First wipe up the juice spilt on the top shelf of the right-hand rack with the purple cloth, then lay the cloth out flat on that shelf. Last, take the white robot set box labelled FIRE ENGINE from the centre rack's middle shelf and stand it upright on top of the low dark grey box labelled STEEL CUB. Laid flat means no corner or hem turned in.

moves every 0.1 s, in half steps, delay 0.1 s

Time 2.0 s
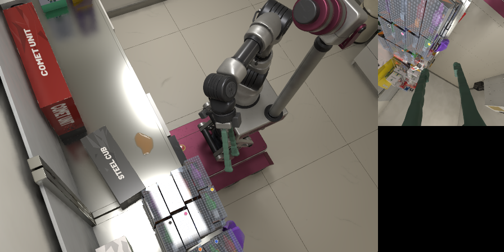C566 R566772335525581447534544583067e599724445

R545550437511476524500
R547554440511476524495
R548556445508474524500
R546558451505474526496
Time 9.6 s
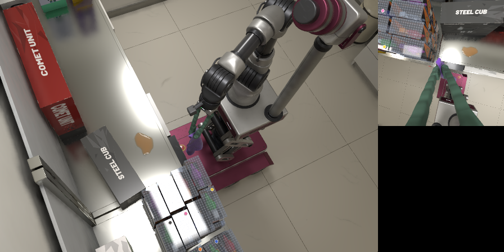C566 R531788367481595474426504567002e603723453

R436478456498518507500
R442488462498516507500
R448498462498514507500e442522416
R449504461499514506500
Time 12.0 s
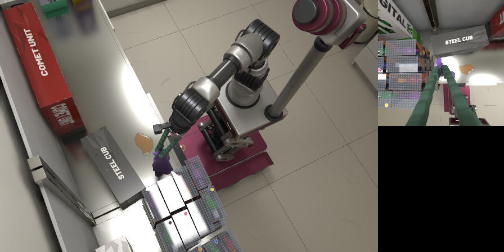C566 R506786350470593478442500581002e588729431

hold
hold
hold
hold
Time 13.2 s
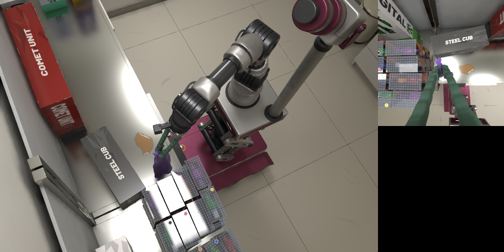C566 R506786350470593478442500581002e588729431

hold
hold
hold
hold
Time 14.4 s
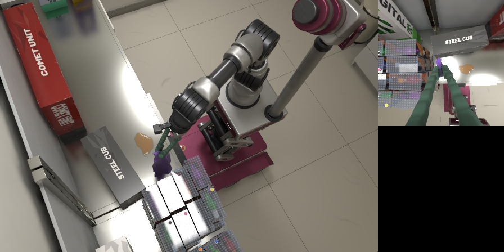C566 R506786350470593478442500581002e588729431

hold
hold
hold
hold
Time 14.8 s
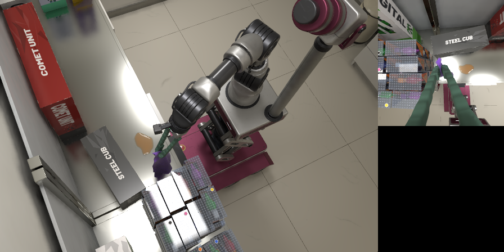C566 R506786350470593478442500581002e588729431

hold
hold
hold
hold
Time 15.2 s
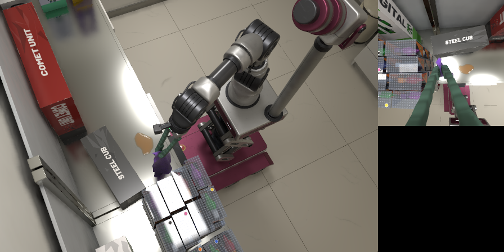C566 R506786350470593478442500581002e588729431

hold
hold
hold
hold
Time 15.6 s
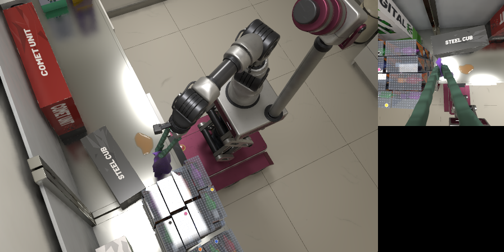C566 R506786350470593478442500581002e588729431

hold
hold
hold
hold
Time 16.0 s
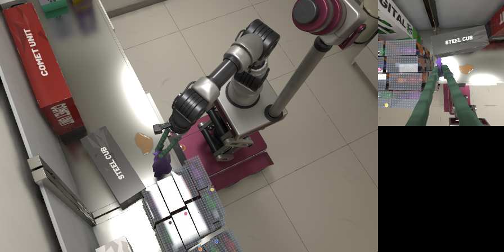C566 R506786350470593478442500581002e588729431

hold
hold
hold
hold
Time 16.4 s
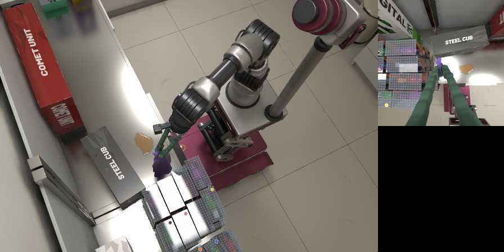C566 R506786350470593478442500581002e588729431

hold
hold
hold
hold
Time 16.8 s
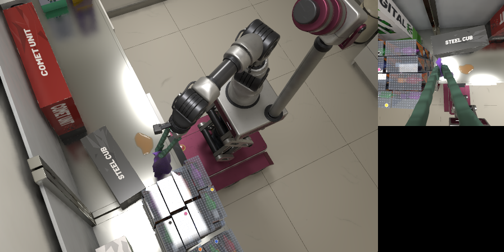C566 R506786350470593478442500581002e588729431

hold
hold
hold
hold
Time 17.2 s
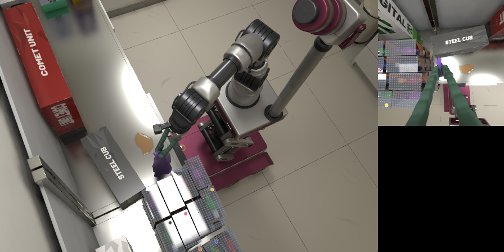C566 R506786350470593478442500581002e588729431

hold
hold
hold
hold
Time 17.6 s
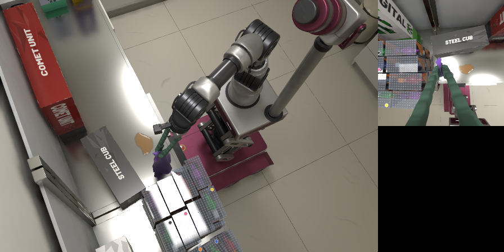C566 R506786350470593478442500581002e588729431

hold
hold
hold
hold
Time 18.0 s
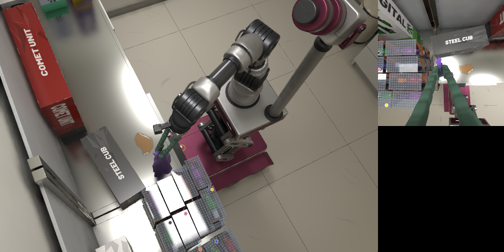C566 R506786350470593478442500581002e588729431

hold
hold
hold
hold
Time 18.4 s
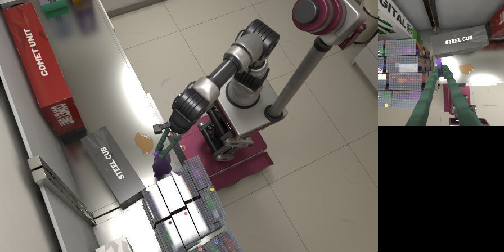C566 R506786350470593478442500581002e588729431

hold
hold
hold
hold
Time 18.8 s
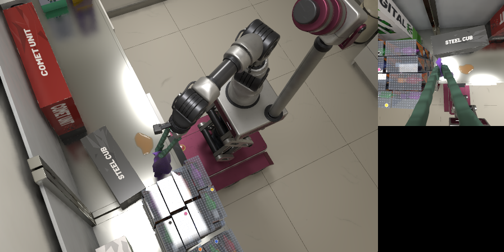C566 R506786350470593478442500581002e588729431

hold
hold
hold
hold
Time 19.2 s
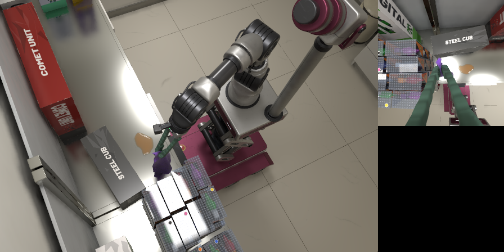C566 R506786350470593478442500581002e588729431

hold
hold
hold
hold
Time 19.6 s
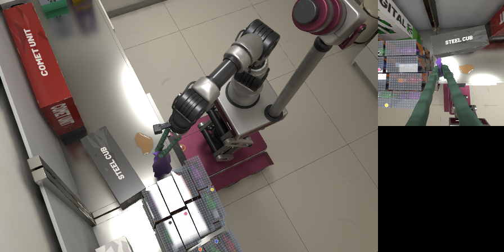C566 R506786350470593478442500581002e588729431

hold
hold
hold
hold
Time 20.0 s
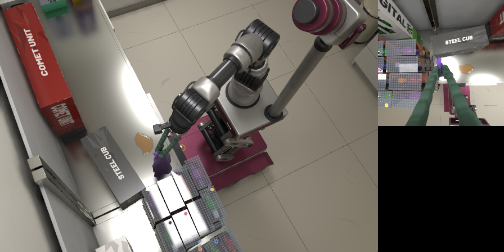C566 R506786350470593478442500581002e588729431

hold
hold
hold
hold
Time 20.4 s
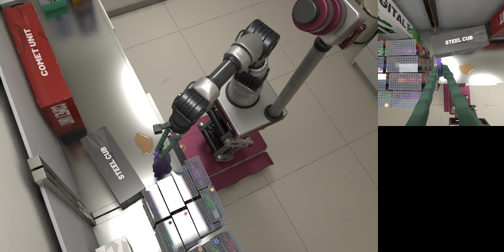C566 R506786350470593478442500581002e588729431

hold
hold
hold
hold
